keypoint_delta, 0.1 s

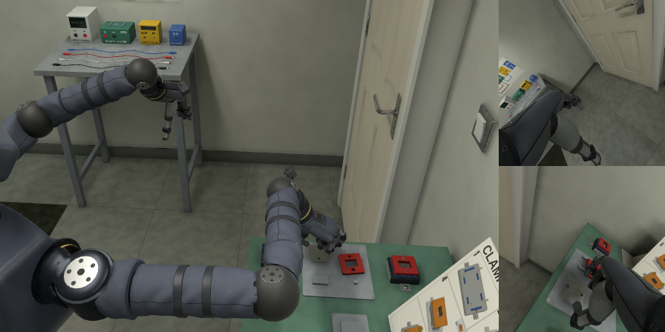R 184 881 868, 0 100 6, 100 0 -7, 34, tips 15 13 110, 15 81 112, 6 43 74, -10 40 66, -21 39 59. L -195 674 1122, 0 100 0, -40 0 -92, 96, tips 15 12 123, 21 -106 124, 4 -106 125, -13 -107 122, -28 -104 102. Base. Camera 916, 0 59 81, 100 0 0

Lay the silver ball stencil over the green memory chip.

R499511501506500499497500499t500500500i500500500m500500499r500500500l500500500 L500500500 B500500500
